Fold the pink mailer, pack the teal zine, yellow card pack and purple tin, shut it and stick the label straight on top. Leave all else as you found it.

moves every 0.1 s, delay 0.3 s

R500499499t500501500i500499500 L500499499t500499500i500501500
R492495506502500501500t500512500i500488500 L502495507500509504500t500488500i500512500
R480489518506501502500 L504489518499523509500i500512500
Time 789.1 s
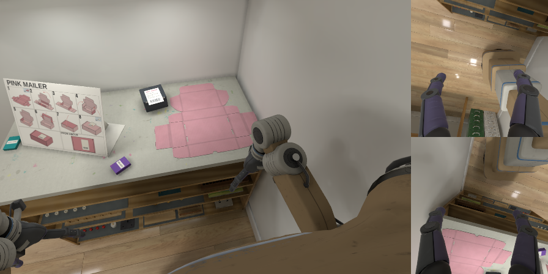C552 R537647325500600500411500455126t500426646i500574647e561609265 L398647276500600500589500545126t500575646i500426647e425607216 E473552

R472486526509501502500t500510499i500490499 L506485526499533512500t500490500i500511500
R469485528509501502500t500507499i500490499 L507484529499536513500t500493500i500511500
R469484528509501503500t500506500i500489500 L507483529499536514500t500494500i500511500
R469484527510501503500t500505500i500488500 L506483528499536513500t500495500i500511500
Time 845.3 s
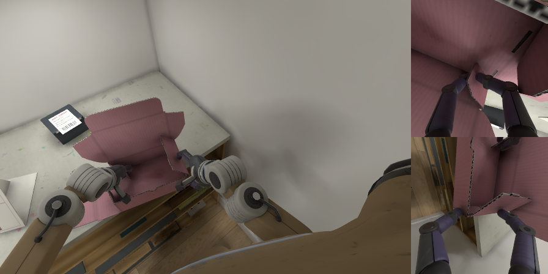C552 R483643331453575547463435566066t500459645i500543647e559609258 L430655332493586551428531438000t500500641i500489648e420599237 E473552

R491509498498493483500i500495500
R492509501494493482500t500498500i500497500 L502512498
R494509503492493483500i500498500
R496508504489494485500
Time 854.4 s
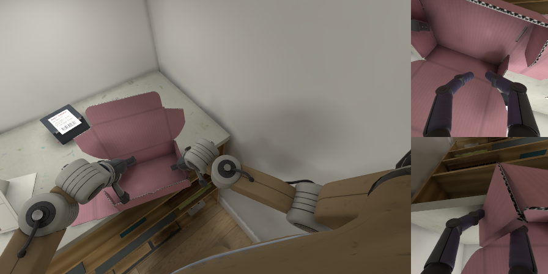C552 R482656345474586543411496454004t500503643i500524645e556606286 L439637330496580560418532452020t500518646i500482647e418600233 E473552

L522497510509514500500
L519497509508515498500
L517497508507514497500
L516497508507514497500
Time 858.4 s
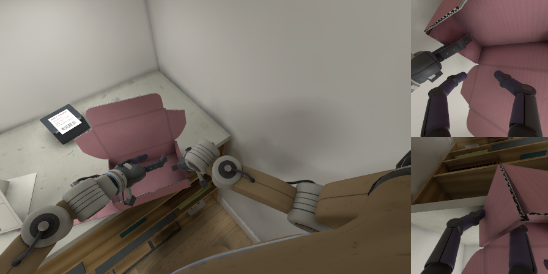C552 R482656344474586543411496454003t500504643i500524645e557606286 L458633334534554577407531519050t500535646i500468647e410598230 E473552

R497499502500493500500 L475500473494485504500
R499500502500493500500 L475500473494485504500
R499500502500494500500 L476499474495486505500
R498499502500494500500t500508496i500483494 L475499474494485505500
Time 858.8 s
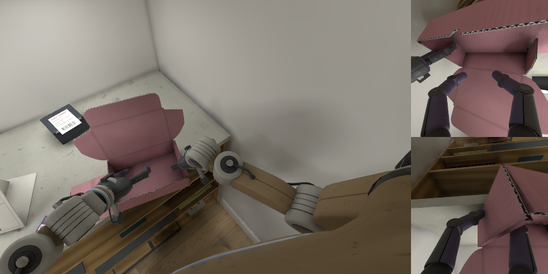C552 R481656345470587540416496447004t500503644i500524645e556606285 L446633323514562577404526497048t500532646i500468647e406600219 E473552

R497499502500493500500t500511494i500479492 L472501471493484505500
R498499502500493500500t500513492i500475489 L469501467492484504500
R498499502500494500500t500516490i500471487 L466501466492486502500
R498499502500494500500t500518489i500467485e492500497 L466501467492487500500
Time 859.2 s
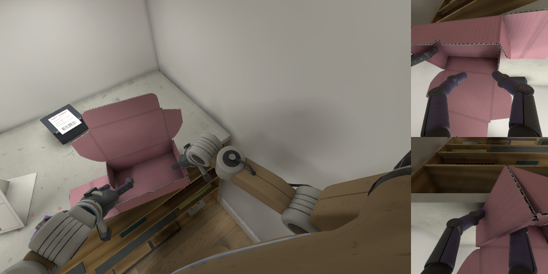C552 R480656347467587537421496439004t500504644i500524645e554606284 L435634312494569572405519475048t500532646i500468647e403600213 E473552

R499499501500495500500t500519487i500464482 L478501477495491500500
L492500490
hold
hold
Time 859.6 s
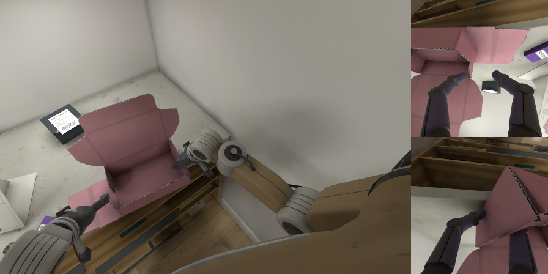C552 R479656348464587534427496432003t500504643i500524645e552606283 L421635299480576562411513456048t500532646i500468647e396597207 E473552

hold
R501499499
L502498499
hold
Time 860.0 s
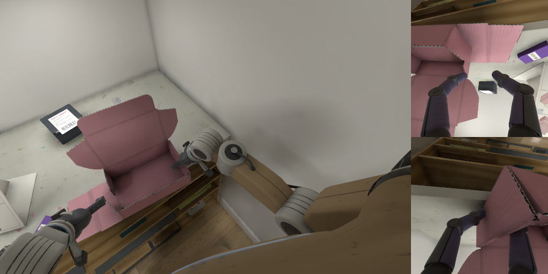C552 R479656348463587534428496431003t500505643i500524645e551606282 L419635298479576561412513454048t500532646i500468647e395596207 E473552

L502498499
hold
hold
hold
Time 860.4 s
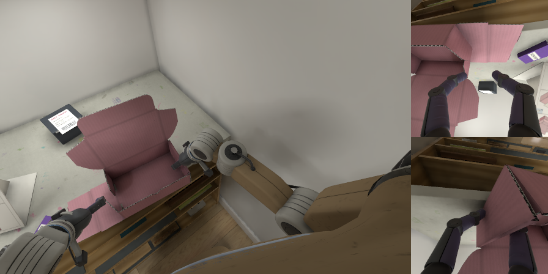C552 R479656348463587534428496431003t500505643i500524645e551606282 L420635298479576561412513454048t500532646i500468647e394596207 E473552

L496505495501502498500
R501499500500498500500 L488513490501504496500
L483520484500503495500
R501499501500497500500t500518488i500463481 L486526487500502497500
R500499502500497500500 L494530494
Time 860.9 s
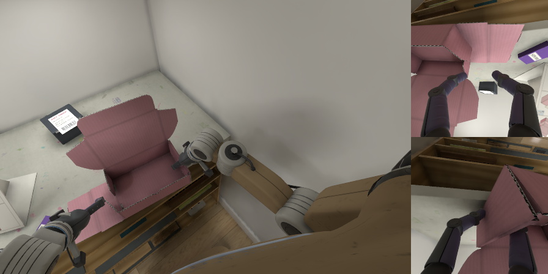C552 R479656347463587533428496431003t500505643i500524645e551606282 L419637297482576562412515456048t500532646i500468647e398598203 E473552

R500499501500498500500 L504520503
R501499500500499500500 L514508509
R501499499 L519500513
L520498514500500500500
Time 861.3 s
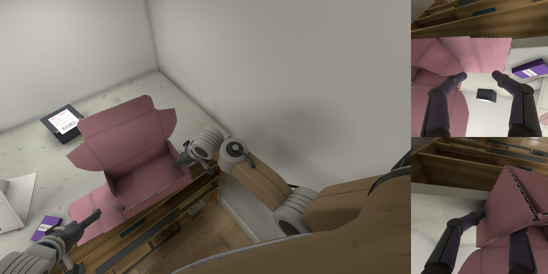C552 R479656348462587532430496428003t500505643i500524645e550606283 L414648294487577562411518458048t500532646i500468647e411604190 E473552

L520498514500501499500
L517499511501502498500
L506498493e506501492
L492496471501501499500
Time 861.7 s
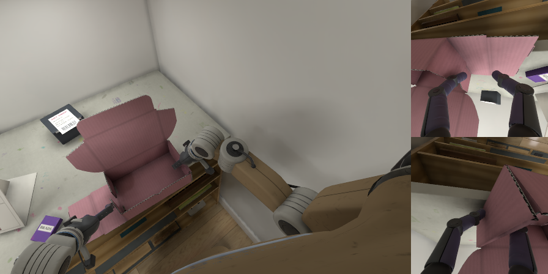C552 R479656348462587532431496428003t500505643i500524645e550606283 L421649300487577563411519459047t500532646i500468647e413605196 E473552

L485499460501500502500
L485504459503500505500e489488460
L487508465504498509500e501491468
Rt500517489 L489512468505496514500
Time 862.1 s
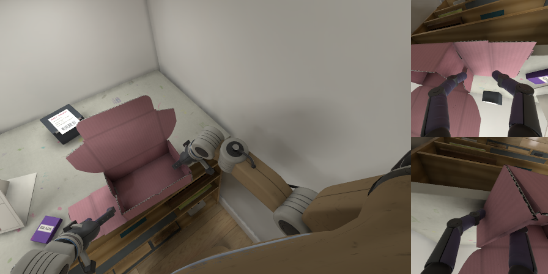C552 R479656348462587532431496428003t500505643i500524645e550606282 L422648294489576564411521460047t500532646i500468647e414605192 E473552

L489514469504494516500
L489514469504494516500
L493508479503496511500
L498502491501497506500
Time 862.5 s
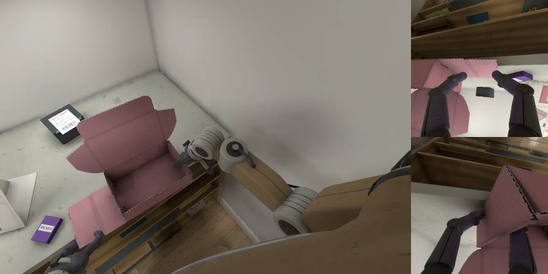C552 R479656348462587532431496428003t500505643i500524645e550606283 L416653280477570567410510458047t500532646i500468647e413601178 E473552

hold
hold
L500499500500500500500
hold
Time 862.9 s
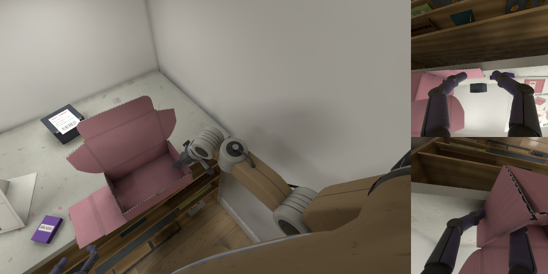C552 R479656348462587532431496428003t500504643i500524645e550606283 L413656273465565568411500454047t500532646i500468647e420601173 E473552

Rt500510494i500478491
R501499499t500501500i500498500 L501499499
R502499499t500498500i500502500
R501499499t500496500i500504500
R500499499500499499500t500486500i500508500
